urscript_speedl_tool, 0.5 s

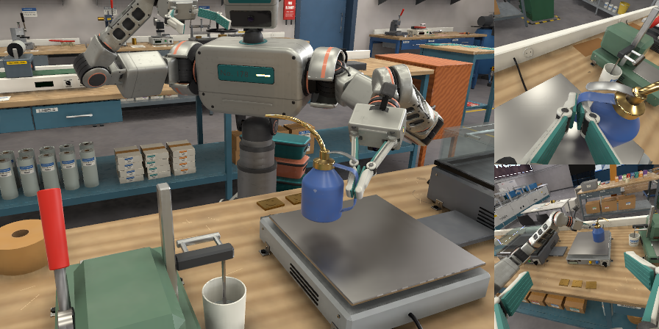R -108 70 1191, 63 34 -70, -75 3 -66, 144. L 196 314 682, -41 56 -72, -87 0 49, 2. Camera 506, 0 37 93, 100 0 0

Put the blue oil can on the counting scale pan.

speedl(in_tool([0.000, -0.001, 0.001, 0.00, 0.00, 0.00]), a=5) # right
rq_move(0) # right
speedl(in_tool([-0.019, -0.058, -0.017, 0.06, 0.01, -0.02]), a=5) # left
rq_move(255) # left
